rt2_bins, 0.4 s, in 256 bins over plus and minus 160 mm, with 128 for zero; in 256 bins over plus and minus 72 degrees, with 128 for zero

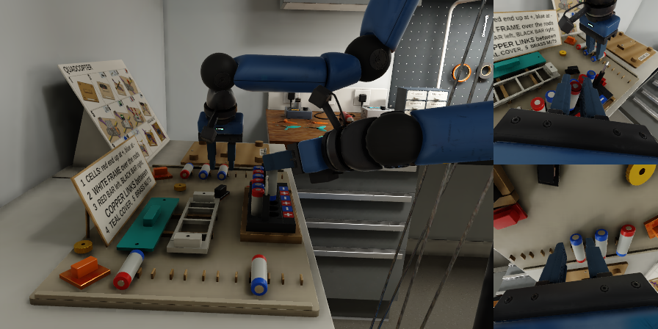R 505 -182 55, 0 -34 -94, 100 0 0, 33. L 392 17 121, 68 -65 -34, -69 -72 -1, 20. Base. Camera 430 685 312, 2 -96 -29, -100 -3 3

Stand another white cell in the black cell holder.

0 129 129 120 128 128 129 167 127 129 122 128 129 128 255 128 128 128
